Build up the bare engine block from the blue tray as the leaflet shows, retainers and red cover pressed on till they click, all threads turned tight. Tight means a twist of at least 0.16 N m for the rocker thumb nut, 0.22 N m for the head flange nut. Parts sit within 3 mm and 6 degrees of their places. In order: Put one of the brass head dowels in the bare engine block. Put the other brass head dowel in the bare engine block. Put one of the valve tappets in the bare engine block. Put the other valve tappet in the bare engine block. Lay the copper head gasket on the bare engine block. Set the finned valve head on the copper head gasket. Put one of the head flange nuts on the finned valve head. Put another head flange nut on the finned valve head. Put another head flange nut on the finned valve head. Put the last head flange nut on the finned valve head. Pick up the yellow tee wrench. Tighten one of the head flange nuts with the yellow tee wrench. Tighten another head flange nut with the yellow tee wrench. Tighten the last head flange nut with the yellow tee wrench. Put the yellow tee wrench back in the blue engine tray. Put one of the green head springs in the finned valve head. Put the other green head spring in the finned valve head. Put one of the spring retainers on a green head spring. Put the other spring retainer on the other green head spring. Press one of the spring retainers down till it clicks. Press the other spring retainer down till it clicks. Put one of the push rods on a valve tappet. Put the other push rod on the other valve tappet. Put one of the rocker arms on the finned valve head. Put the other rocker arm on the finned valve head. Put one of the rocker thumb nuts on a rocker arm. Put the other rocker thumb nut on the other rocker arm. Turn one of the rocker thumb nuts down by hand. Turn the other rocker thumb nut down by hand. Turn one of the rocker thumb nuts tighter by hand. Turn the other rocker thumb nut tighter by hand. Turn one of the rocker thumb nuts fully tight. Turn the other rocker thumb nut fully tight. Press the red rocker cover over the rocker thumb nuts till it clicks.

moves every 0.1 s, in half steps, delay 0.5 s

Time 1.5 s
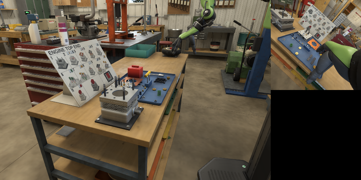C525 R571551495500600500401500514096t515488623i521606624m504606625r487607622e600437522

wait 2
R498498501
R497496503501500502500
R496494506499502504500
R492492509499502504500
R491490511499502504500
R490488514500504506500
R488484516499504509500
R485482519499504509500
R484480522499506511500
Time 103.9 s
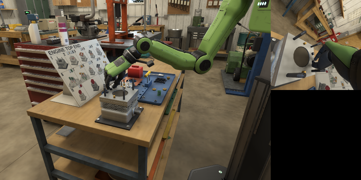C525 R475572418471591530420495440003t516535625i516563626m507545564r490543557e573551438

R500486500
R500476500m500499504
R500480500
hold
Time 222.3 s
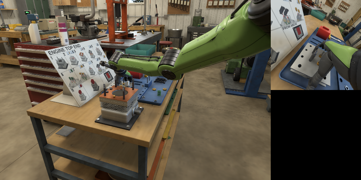C525 R478596471485599508536498593096t515463606i521629607m504631608r488630605e535542396

hold
R500500500
Rt500507506i500491507m500491507r500492507
Rt500513510i500487510m500488510r500488510
Ri500488509m500488509r500488509
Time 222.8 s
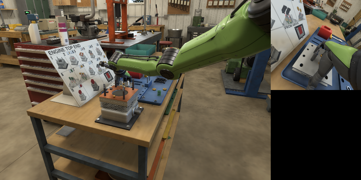C525 R477597470485599507535499594096t515463606i521629607m504631608r488630605e533541396

Rt500508506i500501499m500499501r500500499
Rt500505503m500504497r500503497
Rt500505503i500492504m500496501r500498501
Rt500514504i500480509m500488504r500497502
Rt502532508i499471511m500482505r500494503
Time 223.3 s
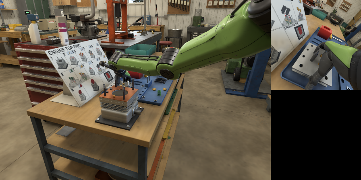C525 R478597471485599507535499594096t515472614i521623613m504622615r488623612e533541396

Rt503538508i499470510m500483505r500493503
Rt502538508i499468510m500482505
Rt502540507
hold
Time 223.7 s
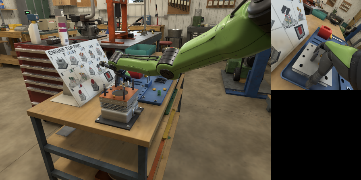C525 R478597471485599507535499594096t515480619i521623613m504622615r488623611e533541396

Rt502539506
hold
hold
Ri499466510m500480505r500493503
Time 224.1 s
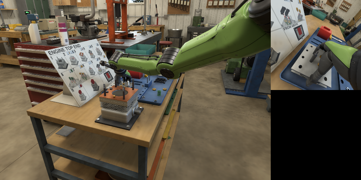C525 R478596471484598507535499594096t516484620i521620616m504619618r488620613e533541396

hold
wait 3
Rt500537506m501481504r501493503
hold
hold
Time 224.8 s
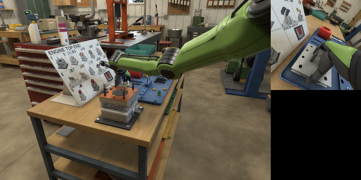C525 R478596471484598508535498594096t516486620i521621615m504620618r487621613e534541396

R496502495
R496496495
R496492495
R496488495500502500500
R497484497
R497482497
R499486498t500539506i499469509m501483503r501494503
R501492497
R501496497501500497500
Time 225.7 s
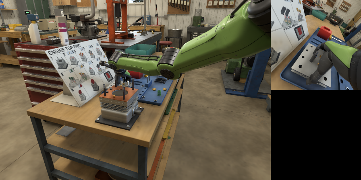C525 R478596471485599507535498594096t516485620i521620616m504619618r488620613e534541396

Rt501540505r500494503
hold
hold
Rt501541505i500472507r501493503
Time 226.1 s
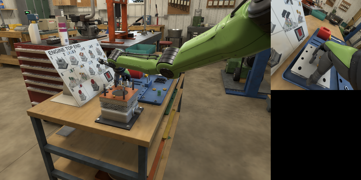C525 R477594471485599507536499593096t515484620i521618617m504618619r488618614e533540396

hold
hold
R501494497502500499500
hold
hold
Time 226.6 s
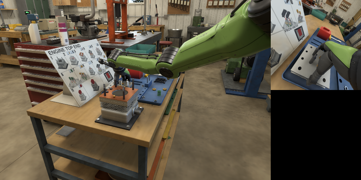C525 R477594471485599507536499593096t515484620i521617617m504617619r488618615e533540396

hold
hold
hold
Rt502542505m501485502r500493503
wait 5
R501488497
R501484497t501543505
hold
R503490497
R504504492501500497500t503538502i500470507m500483504r500495502
Rt502533500i499471506r500496502
hold
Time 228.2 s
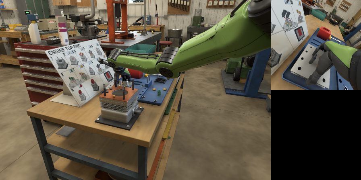C525 R477593471485599507536499593096t515484620i521616617m504617619r488618615e533540396

R503510491r500496502
R503510491t502535500r500496502
hold
Rr500495502
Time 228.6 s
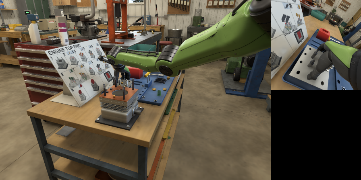C525 R477591471485599507537500593096t516496624i521609621m505610621r488612618e532539397

hold
Rt502536500r500494502
hold
hold
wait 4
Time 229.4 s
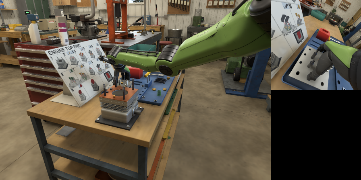C525 R477591472484599507537500593096t517495624i521607622m504609622r488610620e532538397

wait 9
R501510491499500496500
R500512494497502497500
R501512496495504497500
R501512496495504497500
R501512496496502499500
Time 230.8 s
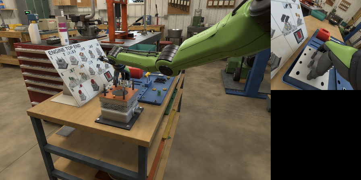C525 R477591472484599507537499593096t517496625i521608622m504609622r488610620e532538397

R501510497496502499500
R501510497497502499500
R501508497497500497500
R501508497497500497500
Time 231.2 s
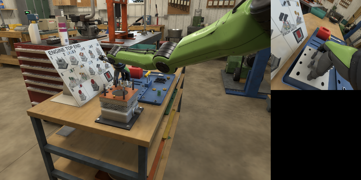C525 R477592472484599503538504592096t515495624i521607622m504608622r488610620e530536397

R501508497499500498500r500494502
R501506496501500497500
hold
hold
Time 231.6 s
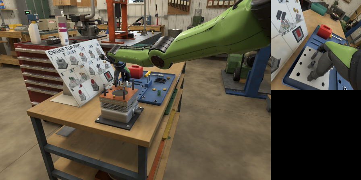C525 R477593473482598497539510592096t515495624i521606622m505608623r488609620e525530397

Rt507536501r500494502
Rt506525502i499485503m499495500r500498500
Rt505500499i500502498m499505497r499505497
Rt500484493i500513493m499512494r499508495
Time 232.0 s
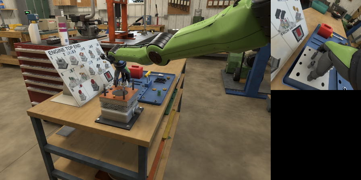C525 R477593473482598496539511591096t515494624i521606622m505607623r488609620e524528397

Rt500481492i500514493m500513495r500507496
Rt498476488i500511494m500508496r500508495
Rt496476487i500504498m500502499
Rt499478486
R501498496t501496497i500499501
Rt503504504
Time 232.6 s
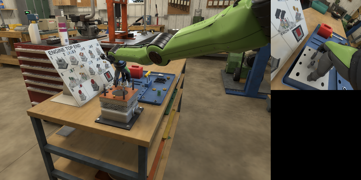C525 R477593473483598496539511591096t515492622i521614618m504616619r487614617e525529397

Rt502506505
Rt501504503
Rt500503501
hold
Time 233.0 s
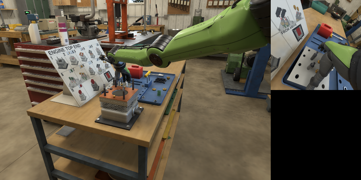C525 R477594473483599497539510592096t512467610i521621615m504620617r487621613e525530397

hold
hold
hold
hold
